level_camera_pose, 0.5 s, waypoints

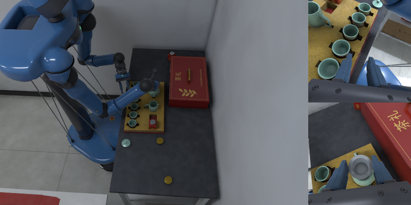R -7 1184 974, 20 71 68, 96 0 -29, 53. L -202 1223 934, 16 71 -69, -97 1 -22, 34. Base. Camera 1313, 0 82 57, 100 1 0
R498796493520571568596500471053 L450806483516571431403501478034 B500500500

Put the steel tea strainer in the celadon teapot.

R498797493521571568596500471044 L449806483
